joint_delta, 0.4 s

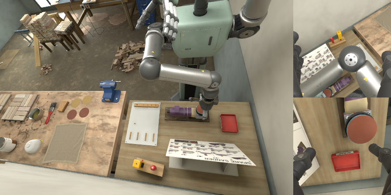R joints 105 4 -106 103 -72 12 14, 430 44 204, -1 0 -100, -100 9 1, 86, tips 0 -53 145, 23 103 129, 0 51 147, -23 100 132. L joints 163 -1 -81 79 -78 25 -120, 388 -187 774, 69 -39 -61, -58 -80 -15, 126, tips 0 76 145, 23 -74 147, 0 -74 147, -23 -74 147. Torso joints 858. Base. Camera 824 -91 1087, -46 -24 -85, -12 97 -21

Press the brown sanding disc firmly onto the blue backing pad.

done
